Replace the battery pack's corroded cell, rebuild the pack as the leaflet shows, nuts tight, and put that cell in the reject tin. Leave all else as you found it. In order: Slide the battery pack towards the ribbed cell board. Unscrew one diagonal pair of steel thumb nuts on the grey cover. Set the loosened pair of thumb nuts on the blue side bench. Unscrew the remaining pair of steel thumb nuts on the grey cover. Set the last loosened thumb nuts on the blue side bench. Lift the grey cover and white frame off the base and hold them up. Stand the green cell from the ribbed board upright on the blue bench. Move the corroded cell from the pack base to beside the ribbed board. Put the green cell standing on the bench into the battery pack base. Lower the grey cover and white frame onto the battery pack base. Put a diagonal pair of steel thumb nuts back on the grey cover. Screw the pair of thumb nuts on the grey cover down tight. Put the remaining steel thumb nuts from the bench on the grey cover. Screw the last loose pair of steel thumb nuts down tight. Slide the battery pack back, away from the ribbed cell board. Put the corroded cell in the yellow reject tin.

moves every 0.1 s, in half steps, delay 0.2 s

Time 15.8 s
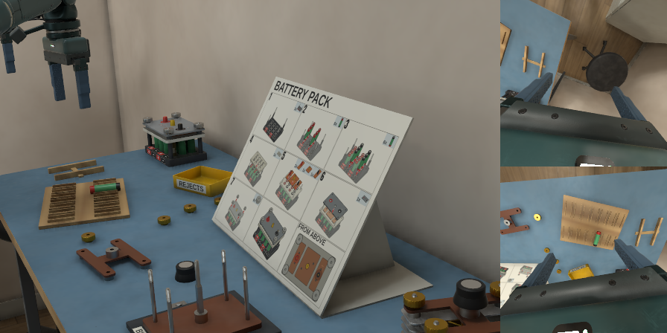C517 R403564583500600500439500579110e377521513 L334559680500600500438500579110e260517681

hold
B502498499
B507494497
B514489495
B522483492
B529477490
B534472487
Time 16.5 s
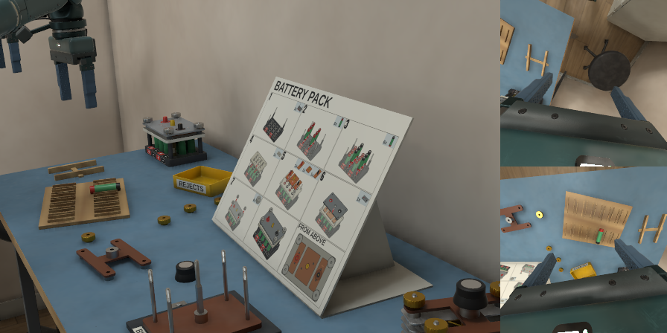C517 R409563581500600500440500580110e383521512 L342559679500600500439500579110e269517681

B539468485
B542466484
B545463483
B547462483
B547462482
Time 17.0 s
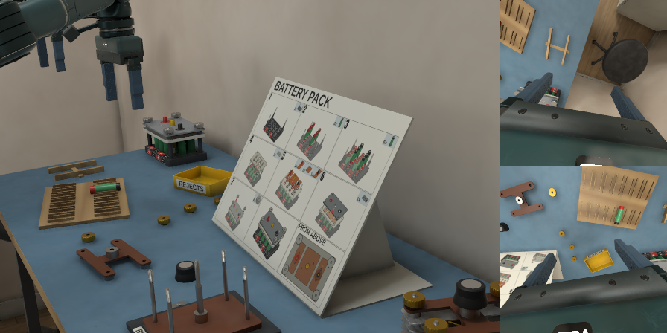C517 R437563572500600500444500583110e406521504 L375559673500600500444500583110e302517680

B545463483
B543464484
B540468485
B535471486
B530476489
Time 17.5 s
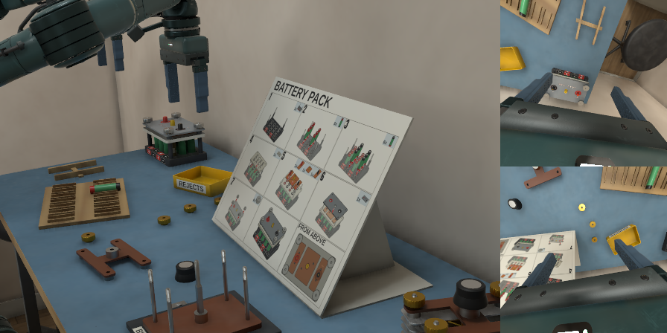C517 R468564559500600501449500586110e433521494 L412559665500600500449500586110e339517676

B524480491
B518486493
B510492496
hold
hold
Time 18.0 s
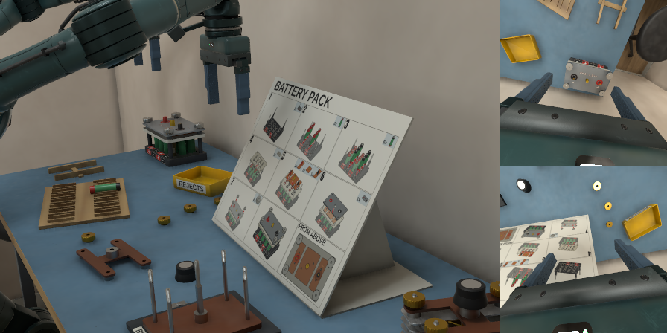C517 R482564552500600501452500588110e445521488 L431559659500600500451500587110e357517673

hold
hold
hold
hold
L501504503500484500500
L503508504500464500500
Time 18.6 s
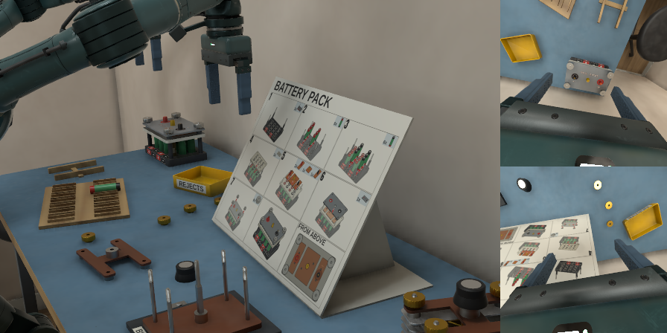C517 R482564553500600500452500588110e445521488 L430559660500600500451500587110e357517673

L506514507500436500500
L507520508500412500500
L508524511500400500500
L508524511500394500500e502494496
L508524511500392500500e503492495
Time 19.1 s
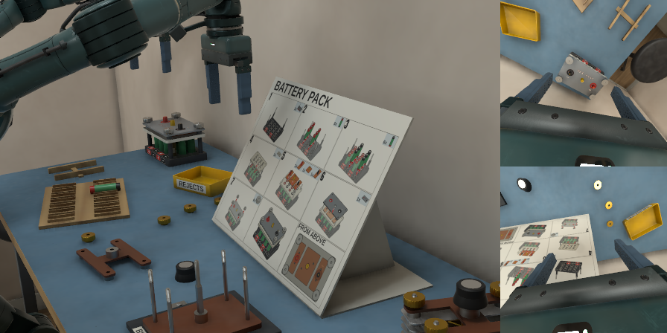C517 R482564553500600500452500588110e445521488 L431562661500600500414500552110e358517673

L508522511500392500500e503496495
L508524511500392500500e504498495
L507522512500392500500
L508522511500392500500
L508524511500390500500
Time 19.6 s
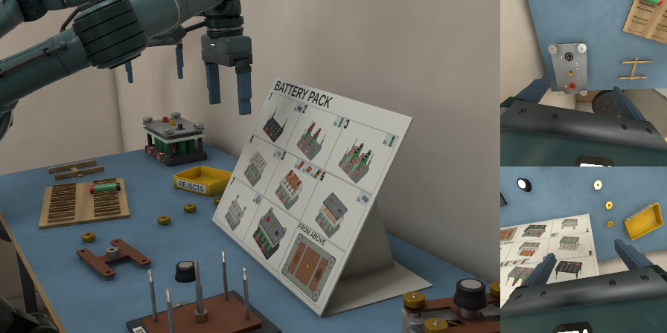C517 R482564553500600500452500588110e445521488 L433569664500600500409500458110e359516671

L508524511500392500500
L507524512500392500500e508496493
L508524511500392500500e509494491
L508524511502392501500e508496493
L508524511502392501500e510500493
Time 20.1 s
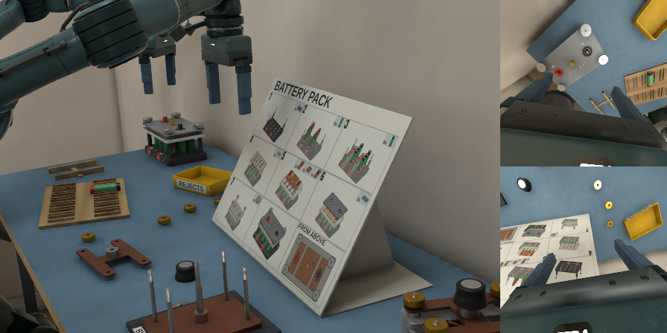C517 R482564553500600500452500588110e445521488 L435575667500600500484500401110e361516670

L508524511500392500500
L508524511500392500500e509512500
L507524512500392500500e508512502
L507524512500392500500e508514502
L508524511500392500500e508516502
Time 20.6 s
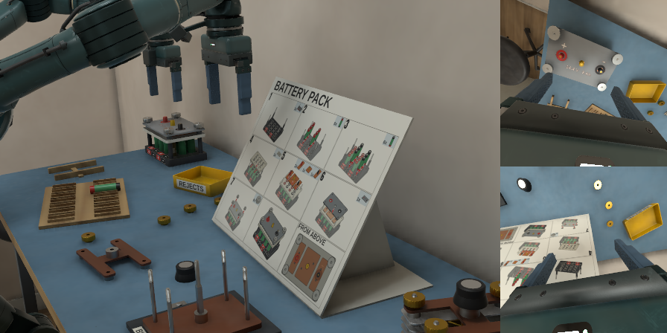C517 R482564553500600500452500588110e445521488 L438581670500600500574500432110e363517669

L508524511502392501500e510514498
L508522511502394501500e510520502
L507524508500408500500
L506526507500426500500
L505526504500456500500
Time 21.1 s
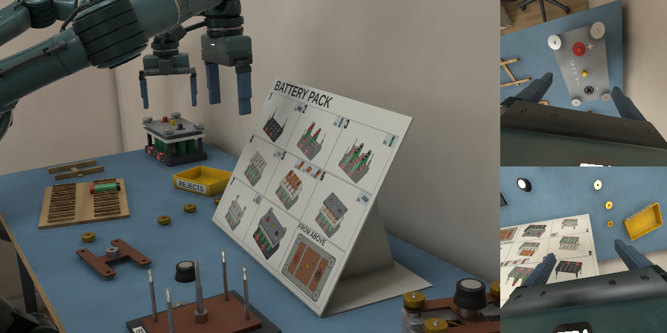C517 R482564553500600500452500588110e445521488 L439587672500600500599500513110e365521669

L501526503500482500500
hold
hold
L500500500
L501500498500500500500
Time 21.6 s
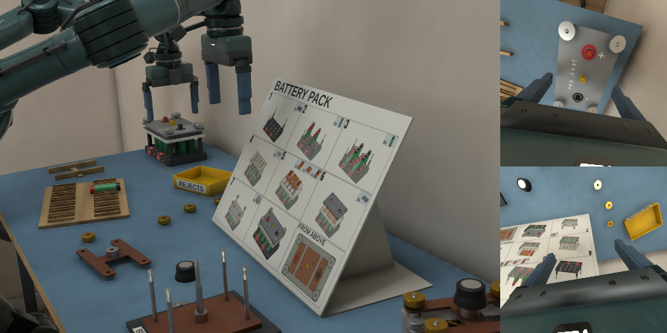C517 R482564553500600500452500588110e445521488 L440593674500600500588500547110e367524670

hold
L500500500
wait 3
L497512501
L496524500
L496532500
L497530501
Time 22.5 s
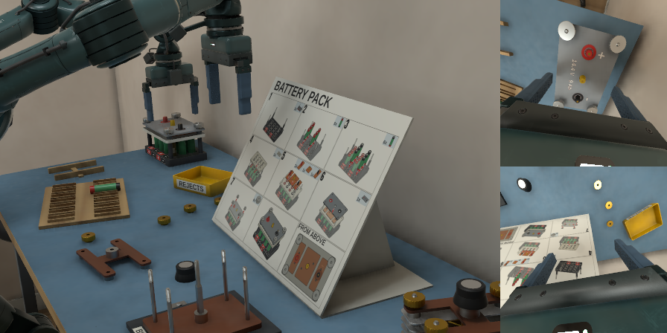C517 R482564553500600500452500588110e445521488 L440595674500600500588500547110e367525670

L497532501
L500530500
L500526500
L500520500
L500512500e500514504
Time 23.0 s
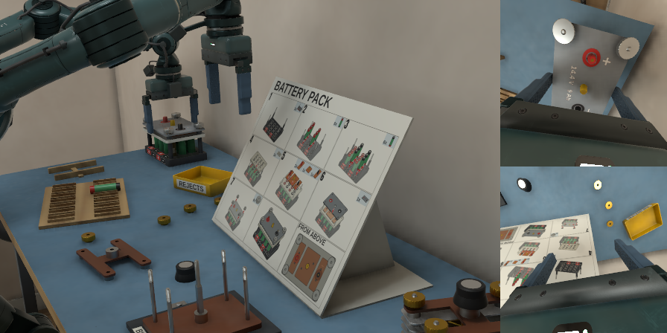C517 R482564553500600500452500588110e445521488 L439602674500600500588500547110e367528671

hold
hold
L500500500500498500460
L500500500500498500460
L500500500500500500460
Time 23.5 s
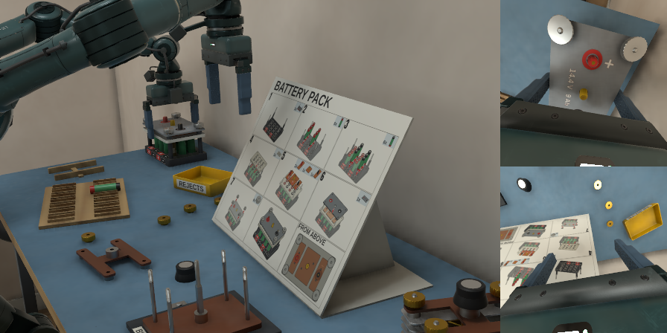C517 R482564553500600500452500588110e445521488 L439605674500600500588500547110e367530671

L500500500500500500490
L500498500500500500490
L498490495500500500490
L497484488
L492482465
L488480446
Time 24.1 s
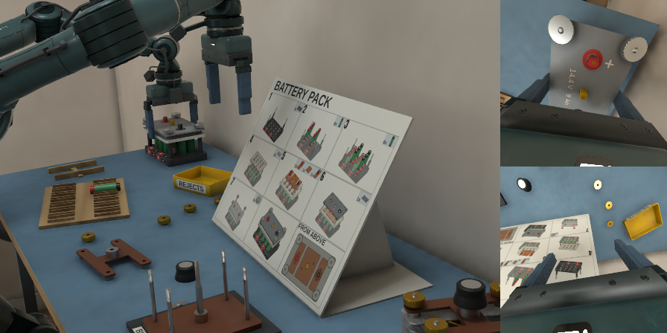C517 R482564553500600500452500588110e445521488 L439605673500600500588500548106e367529672

L487482434
L486486436
L483480437
L483480437
L484484435
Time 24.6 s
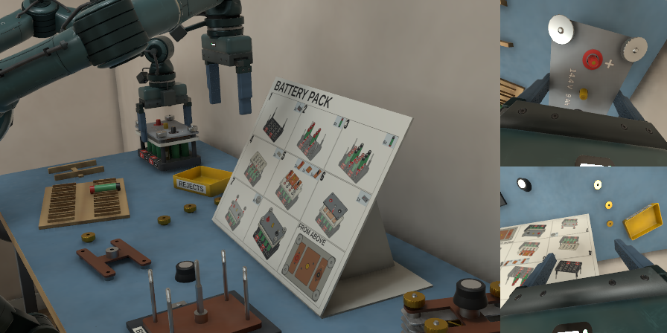C517 R482564553500600500452500588110e445521488 L436603659500600500588500548106e365525671

L486492436
L487494443
L488496455
L490502473
L496506489
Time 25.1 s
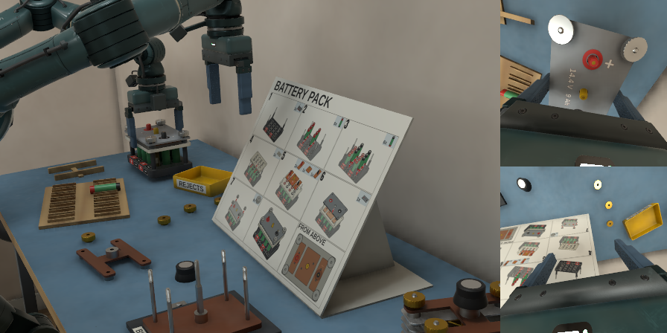C517 R482564553500600500452500588110e445521488 L432603643500600500588500548106e367521668

hold
L500502500502500501510
L500502500
hold
hold
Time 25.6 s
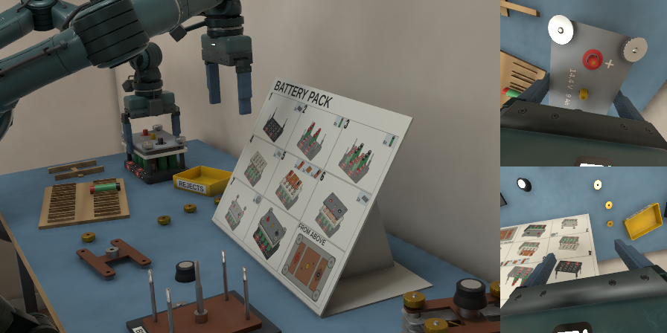C517 R482563553500600500452500588110e445521488 L432604641500600500588500548110e368522668

L498500499500500500500
L498490499
L500474500
L499460502
L500454500
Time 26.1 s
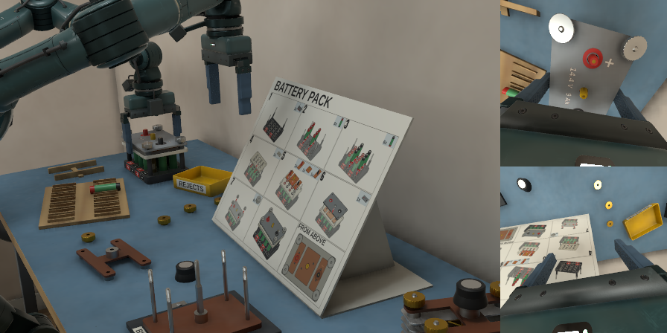C517 R482564553500600500452500588110e445521488 L432603641500600500588500548110e367521668

L500460500
L500472500
hold
L500496500
hold
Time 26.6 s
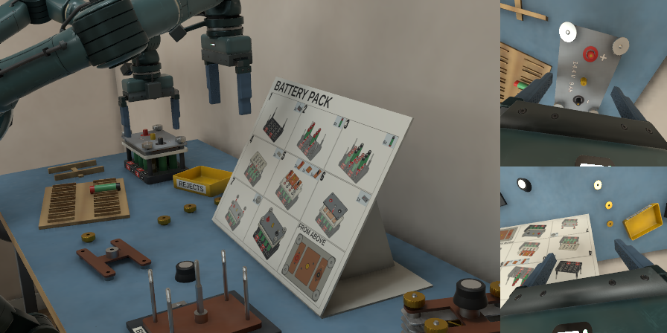C517 R482564553500600500452500588110e445521488 L432594641500600500588500548110e365517668

hold
R495502506500514500460 L499484502500508500500
R488506516500532500460 L500472504500522500460e495486497
R477510529500558500460 L501474507500554500460
R471514539500580500460 L501490512500584500460
R465518546500594500460 L499498515500604500460
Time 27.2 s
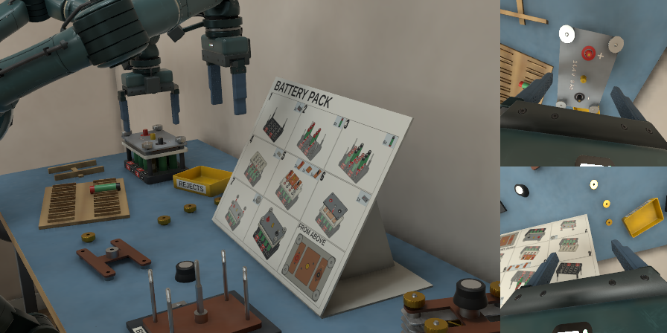C517 R480564555500600500466500594090e445520490 L432590642500600500593500538100e364516668

R464518549500600500460e500484529 L499500515500608500460
R464518549500602500463e498480532 L499500515500610500460
R464518549500604500500e499480535 L501500516500612500462
R464520549500602500500e499484535 L500498518500610500500
R464518549502604501500e497482539 L499500515500610500500
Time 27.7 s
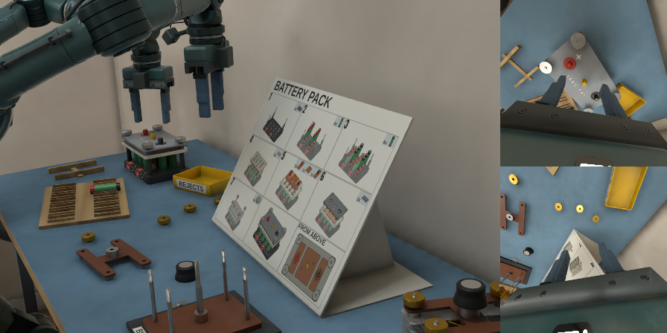C517 R471569567500600500549500587045e446516498 L431589645500600500585500448055e362521672

R464518549500602500500e497482540 L499500515500610500500
R464518549500602500500e496480542 L499500515500610500500
R464520549500602500500e492480545 L500500518500610500500
R464518549501604498500 L501500516500612500500
R464518549501604498500 L499500515500612500500
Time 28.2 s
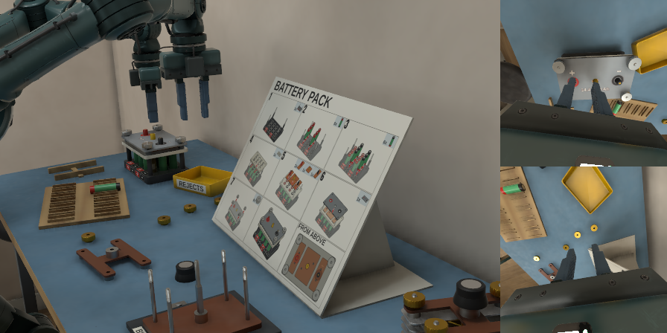C517 R462573579500600500598500522031e445512507 L431589649500600501513501401031e361525674

R464518549500602500500 L499498515500610500500e495508506
R464518549500604500500 L499500515500610500500e493504506
R464518549501602498500 L501500516500610500500
R464518549501602498500 L499500515500610500500
R464518549500602500500e473480558 L499498515500610500500
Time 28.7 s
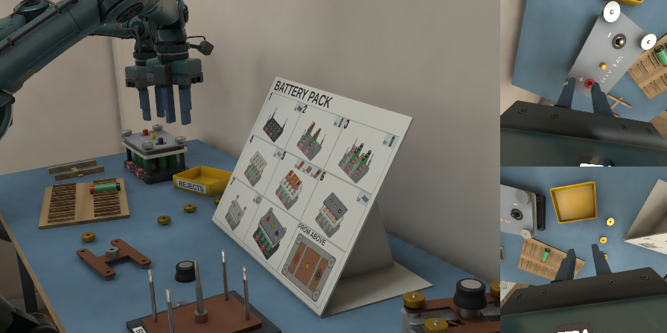C517 R452579593500600500569500428031e440506523 L431589654500600501417501444031e360529676

R464518549500602500500e467480560 L499500515498610499500
R464518549500602500500e465482561 L501500516500610500500
R464518549501602498500e467490557 L501500516500610500500
R465518550501602498500e476502551 L499498515500610500500
R464518549500602500500 L499500515500612500500
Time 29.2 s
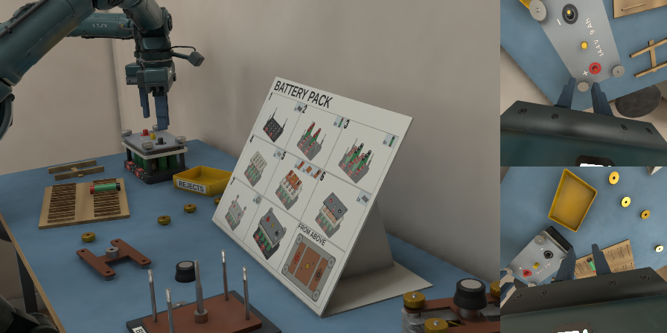C517 R442584606500600500485500401031e432502539 L431589658500600500408500538031e359532677

R465518547502598501500 L499500515500608500500
R469520543501588498500 L500504513500598500500
R476524533500572500500 L501506512500584500500
R486526520500542500500 L501516507500552500500
R495524506500516500500 L499524502500522500500
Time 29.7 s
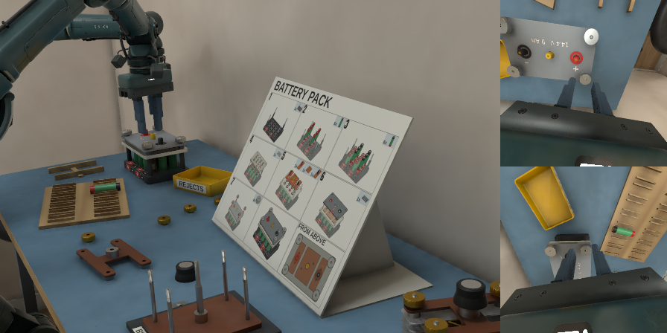C517 R433589618501600500416500446031e424503552 L431589662500600500477500597031e358535678

R497516501 L498518499
L500506500
hold
hold
hold
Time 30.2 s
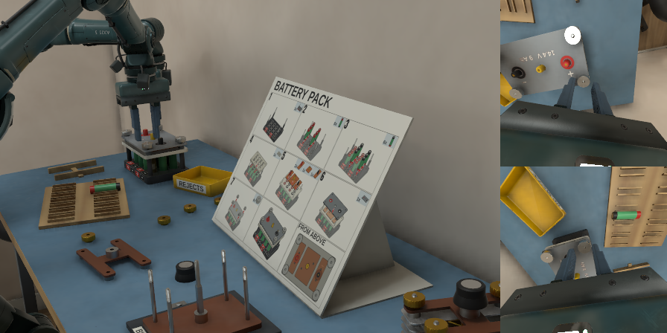C517 R432593620500600499409500458031e424504554 L431593662500600500493500600031e358537679

R499510497502500501500 L500512500e498494499
R497520496 L500524500e500502500
R499526497 L500528500
R500522500500500500469 L500524500500500500469
R500514500 L500514500
hold
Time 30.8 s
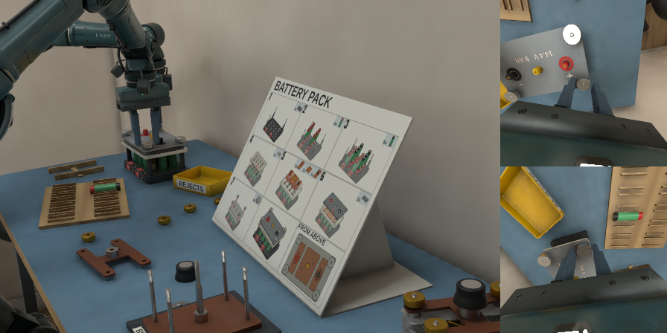C517 R432597619500600500409500458030e424506555 L431597662500600500493500600031e358538679

hold
L500502500500492500500
L500502500502452501500
R501502498500492500500 L500502500502406501500
R501504498500450500500e520514490 L500502500502382501500
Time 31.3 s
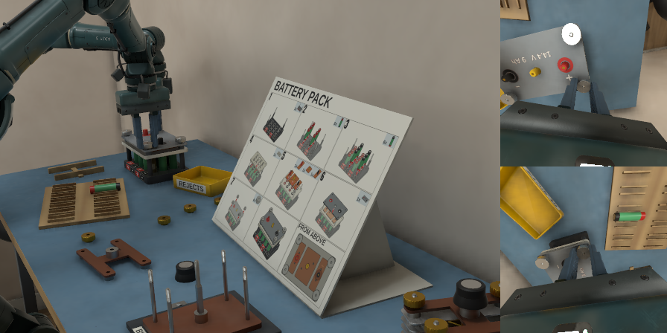C517 R432598620500600501409500458022e425506555 L431598662500600500488500599024e358538679

R500502500500404500500e540532481 L500502500500376500500
R500502500500380500500 L500502500500376500500
R500502500499376502500 L500502500500376500500e501490498
R500502500499374502500 L500502500499374502500
R500502500499376502500 L500502500499376502500
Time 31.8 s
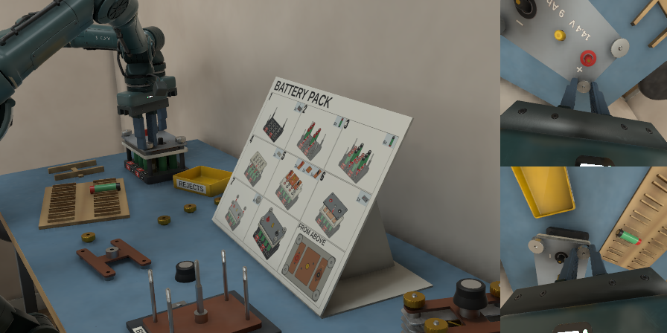C517 R432598619500600501455501411022e432512551 L431598662500600500408500538024e358536679

R500502500499374502500 L500502500499376502500
R500502500499372502500 L500502500499374502500
R498502499499374502500 L500502500499374502500e504488495
R498502499499374502500 L500502500499374502500
R498502499499374502500 L500504500499376502500
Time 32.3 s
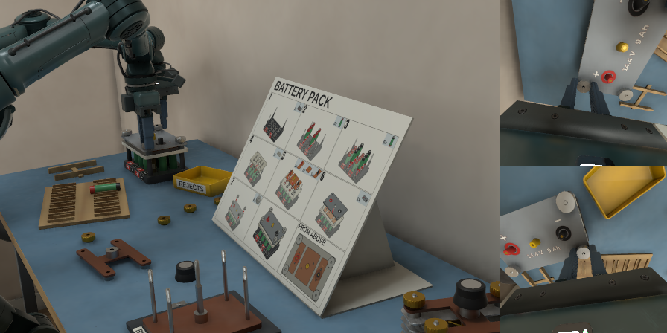C517 R432598619500600500552500414022e437518549 L431598662500600500418501442024e358535678

R498502499499374502500e512524499 L500504500499376502500
R498502499499374502500 L500504500499374502500
R498504499499374502500 L500504500499374502500
R498504499499376502500 L502504501499376502500e503486495
R498504499497376501500 L502504501500376500500
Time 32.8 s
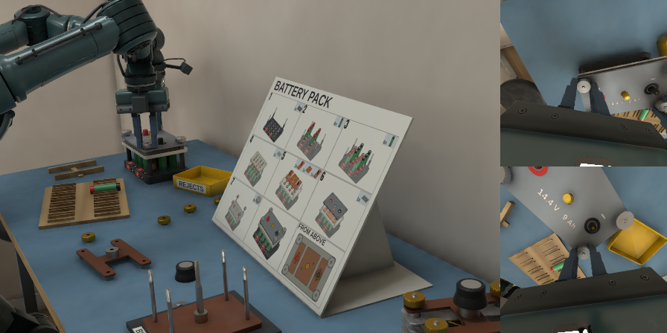C517 R432598619500600500598500521022e441526547 L431598662500600500528500404024e359532677

R497504501497374501500e504516502 L502504501500374500500
R497504501499376502500 L500504500500376500500
R497504501499374502500 L500504500500376500500
R498504499499376502500 L502504501500376500500
R498504499499376502500 L502504501500376500500
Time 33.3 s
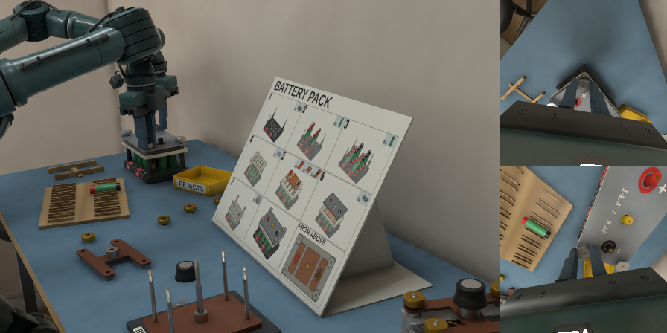C517 R432598619501600500524499597022e443530546 L431598662500600500599500483024e359528676

R497504501499378502500e502512501 L500504500500378500500e503482493
R497504501497392501500 L500504500500392500500
R498504499497410501500 L500504500500410500500
R498504499497434501500 L500504500500434500500
R498504499499456502510 L500504500500456500510
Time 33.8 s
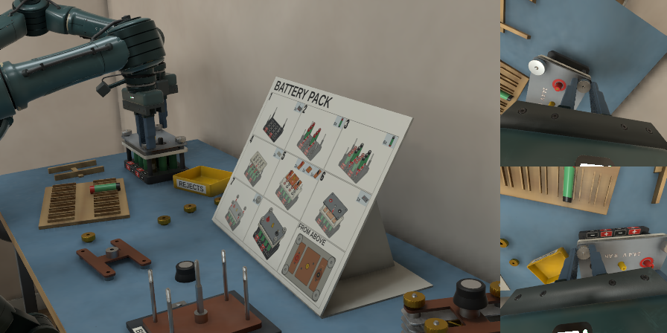C517 R432598619501600501434500575022e444533546 L431598662500600500570500571024e359525675

R498504499499476502509 L500504500500478500507
L500504500500492500500
hold
R500498500498510499500 L500500500500508500500
R500498500498550499500 L500500500500550500500
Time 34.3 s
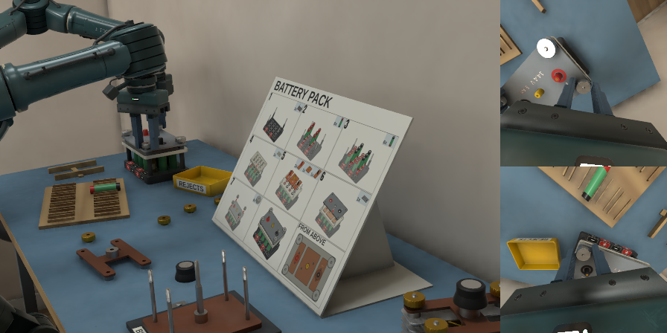C517 R432598619500600501411500546031e444535546 L431598662500600500540500592031e360524675

R500500500500594500500 L499500502500594500500
R500500500500620500500 L500500500500620500500
R500502500500624500500e494480504 L502500501500624500500
R500500500501624498500 L500500500500624500500
R500500500499624497500 L500498500500622500500e498508504
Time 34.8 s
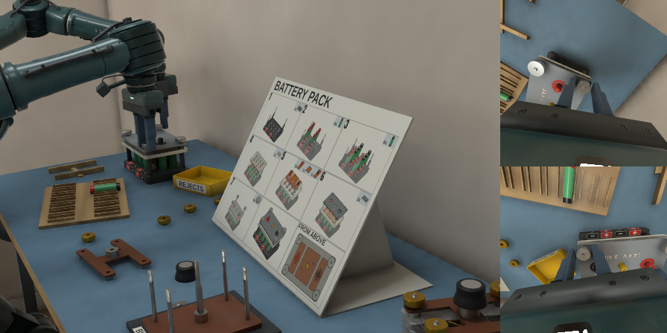C517 R432598619500600500450500587031e444533546 L431598662500600500583500556031e359527676

R500500500500622500500 L500500500500622500500
R500500500500622500500 L502500501500624500500
R500500500500624500500 L500500500498624499500
R500500500500626500500 L500500500498626499500e499506502
R500500500500624500500 L500502500501624498500
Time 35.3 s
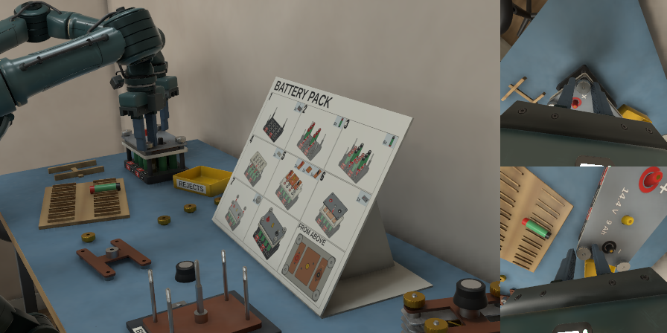C517 R432598619500600499565500576031e442528547 L432598662500600500581500441031e359531677

R500500500500622500500e489476504 L501500498501622498500
R500500500499622497500 L500500500500622500500
R500500500499624497500 L499500502500624500500
R500500500500624500500 L500500500500626500500
R500500500500624500500 L500500500500624500500
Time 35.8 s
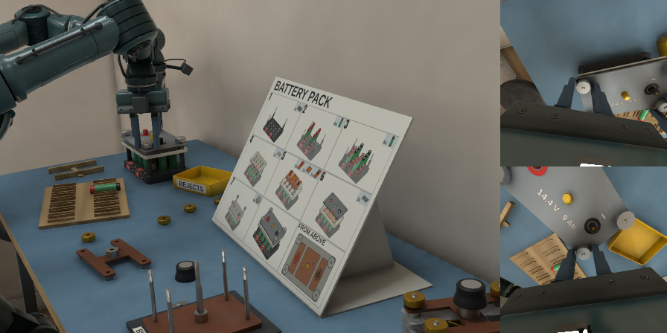C517 R432598619500600499597500475031e439522548 L431598662500600500482500402031e359533678

R500500500500624500500 L500500500500622500500e499506502
R500500500501624498500 L500502500500624500500
R500500500499624497500 L500500500498624499500
R500500500498624499500e474470512 L500500500500624500500
R502500501500622500500 L499500502500622500500
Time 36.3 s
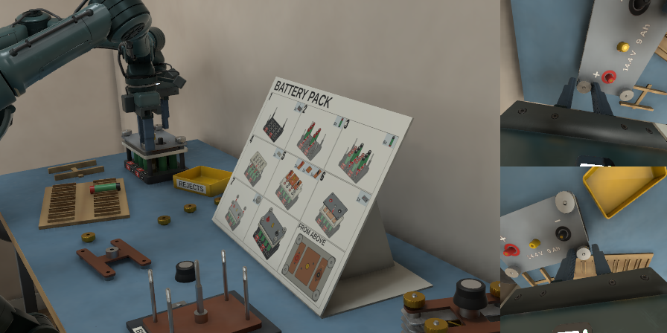C517 R432598619500600500520500402031e435516550 L431598662500600500404500474031e359536678

R500500500500622500500 L501500498500624500500e500502500
R500500500500624500500 L500500500500624500500
R500500500501618498500 L500500500500618500500
R501500498500574500500 L500500500500574500500
R500500500500530500500 L500500500500530500500
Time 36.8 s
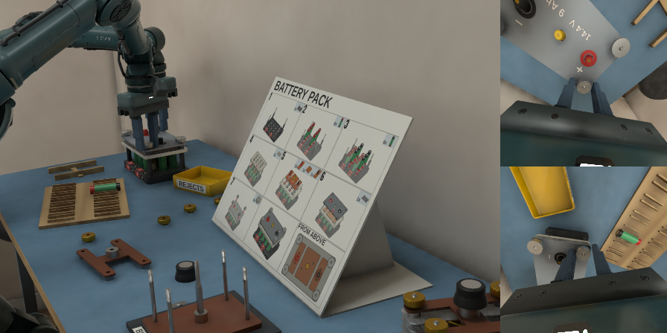C517 R432598619500600501421500438031e428509553 L431598662500600500433500574031e359537679

hold
hold
hold
hold
R500500500500500500469 L500500500500500500469
hold
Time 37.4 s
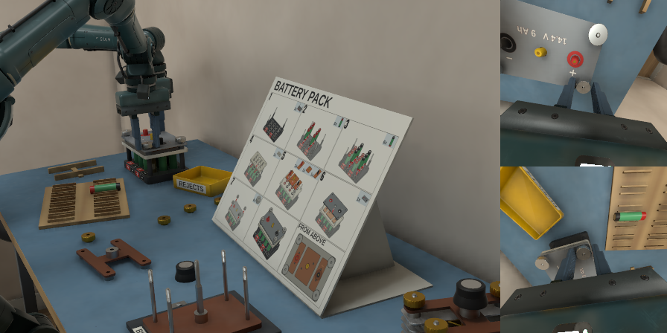C517 R432598619500600501409500458031e428508553 L431598662500600500451500587031e358538679

hold
hold
R500500500500472500500 L500500500500472500500
R500500500500424500500 L500500500500426500500
R500500500500390500500 L500500500500390500500e501490498
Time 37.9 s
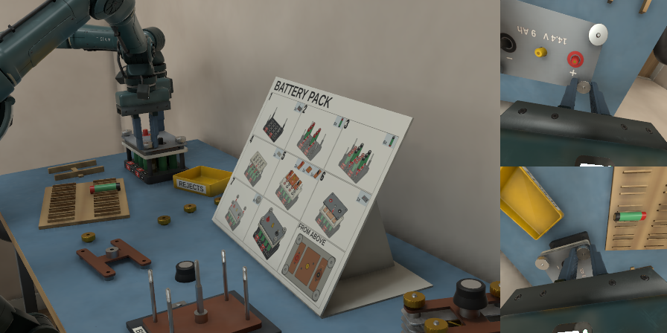C517 R432598619500600501409500458023e428508553 L431598662500600500452500587024e358538679

R500500500500378500500 L500500500500378500500
R500500500500378500500 L500500500500376500500
R500500500500376500500 L500500500500374500500
R500500500500376500500 L500500500500376500500e499486497
R500500500500376500500 L500500500500376500500
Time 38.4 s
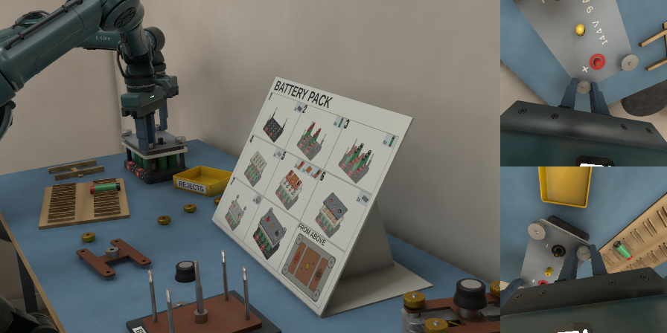C517 R432598619500600501488501401023e435515550 L431598662500600500400500505024e358536678

R500500500500374500500e514522493 L500500500500374500500
R500500500500374500500 L502500501500374500500
R500500500500376500500 L502500501502376501500
R500500500500376500500 L502500501502378501500
R499500502500374500500 L502500501500374500500
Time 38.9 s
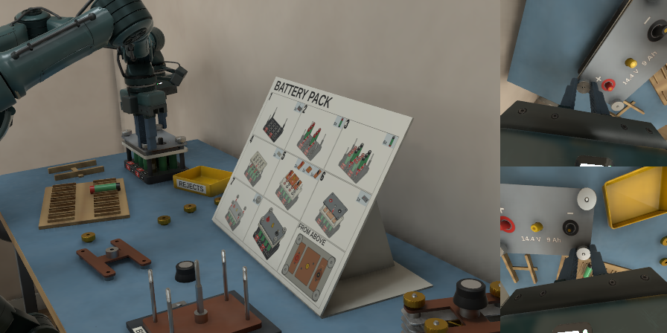C517 R432598619500600501584500446023e439522548 L431598662500600500452500412024e359534678

R499500502500376500500 L502500501501374498500
R499500502500376500500e507514499 L502500501501374498500e503486495
R497500501500376500500 L502500501500376500500
R497500501500374500500 L502500501502376501500
R497500501500374500500 L502500501502374501500
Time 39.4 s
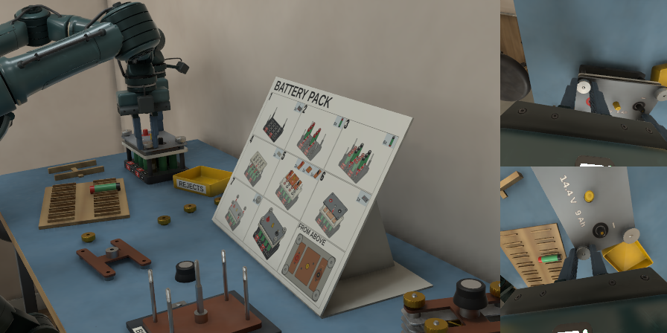C517 R432598619500600501586500551023e442527547 L431598662500600500558500418024e359531677

R497500501500376500500 L502500501502376501500e501484494
R497500501500374500500 L499502502502374501500
R497500501500376500500e504510497 L499502502502376501500
R497500501499374502500 L499502502502376501500
R497500501499384502500 L500502500502386501500
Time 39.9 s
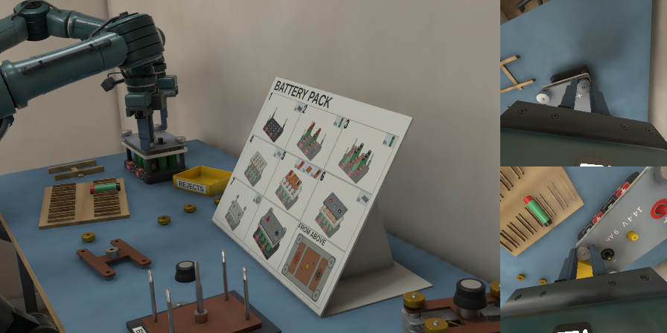C517 R432598619501600501491499600023e443532546 L431598662500600500599500517024e359528676

R497500501500400500500 L500502500502400501500
R497500501500422500500 L500502500500422500500
R497500501500444500500 L499502502500444500500
R497500501500466500510 L499502502500466500510
R498500499500484500508 L499502502500486500508
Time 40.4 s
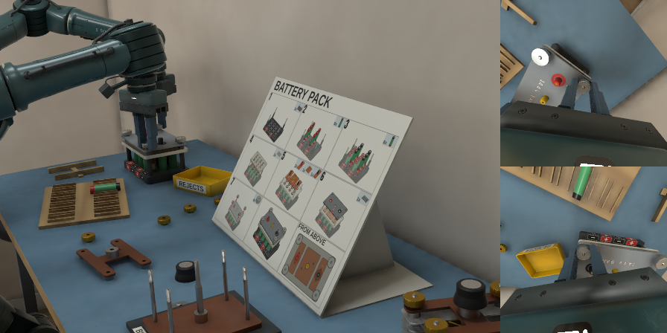C517 R432598619500600501420500560023e444534546 L431598662500600500554500584024e360526675

L500502500500496500500
hold
R500500500500528500500 L500498500500528500500
R500500500499576502500e497488501 L500498500500574500500
R500500500500610500500 L500500500500610500500
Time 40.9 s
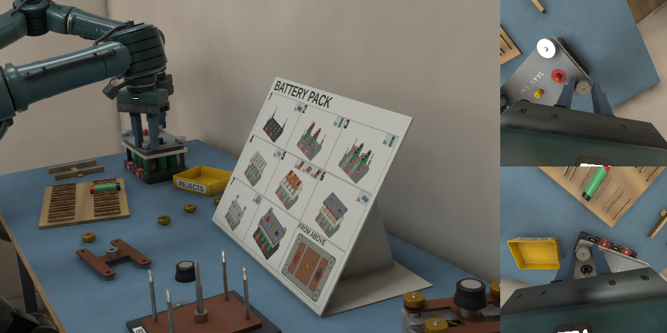C517 R432598619500600501412500548031e444535546 L431598662500600500541500591032e360526675

R500500500500620500500 L500500500500620500500e501510503
R500502500500624500500 L500500500500624500500
R502500501500624500500 L502500501500624500500
R500500500500624500500e495480502 L500500500500624500500
R500500500500626500500 L500500500500626500500
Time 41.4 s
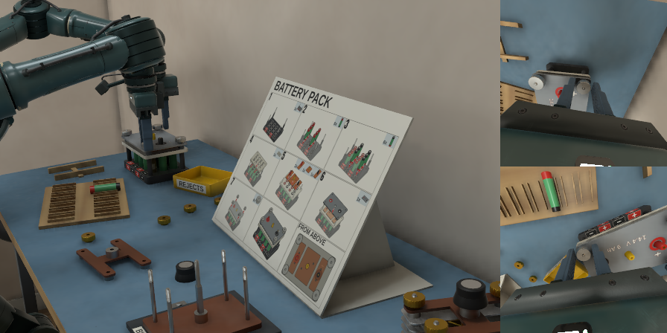C517 R432598619500600501481499598031e443532546 L431598662500600500597500526032e359528676

R500500500500624500500 L500500500500624500500
R500500500500622500500 L500502500500622500500
R500500500500624500500 L500500500500624500500e499506502
R500500500500624500500e489476504 L500500500500624500500
R500500500500624500500 L500500500500624500500
